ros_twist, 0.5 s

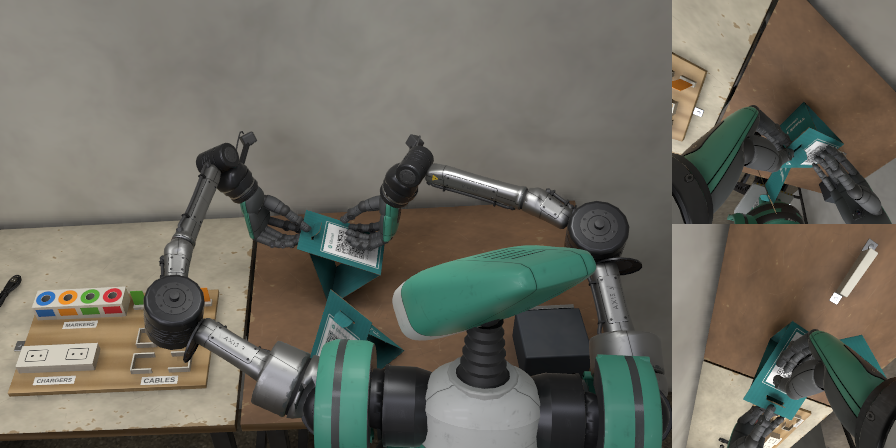R 542 240 157, 11 89 -43, -4 -43 -90, 11, tips 15 33 124, 21 61 125, 4 59 125, -12 61 122, -27 63 109. L 516 332 160, -17 -92 -36, -10 -35 93, 0, tips 15 -38 124, 21 -50 125, 4 -50 123, -12 -48 122, -28 -48 109. Base. Camera -584 77 1247, 71 12 -69, 11 -99 -7

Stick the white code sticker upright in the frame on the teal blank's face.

right_twist: {linear: {x: -0.038, y: -0.129, z: -0.003}, angular: {x: 0.00, y: 0.01, z: 0.00}}
right_gripper: {position: 0.013}
right_thumb: {thumb_x: 0.000, thumb_y: 0.000, thumb_z: 0.000}
right_index: {index_x: 0.000, index_y: 0.000, index_z: 0.000}
right_middle: {middle_x: -0.001, middle_y: 0.000, middle_z: 0.000}
right_ring: {ring_x: 0.000, ring_y: 0.000, ring_z: 0.000}
right_little: {little_x: 0.000, little_y: 0.000, little_z: 0.000}
left_twist: {linear: {x: 0.000, y: 0.000, z: 0.000}, angular: {x: 0.00, y: 0.00, z: 0.00}}
left_gripper: {position: 0.000}
left_thumb: {thumb_x: 0.000, thumb_y: 0.000, thumb_z: 0.000}
left_index: {index_x: 0.000, index_y: 0.000, index_z: 0.000}
left_middle: {middle_x: 0.000, middle_y: 0.000, middle_z: 0.000}
left_ring: {ring_x: 0.000, ring_y: 0.000, ring_z: 0.000}
left_little: {little_x: 0.000, little_y: 0.000, little_z: 0.000}
cmd_vel: {linear: {x: 0.000, y: 0.000}, angular: {z: 0.000}}
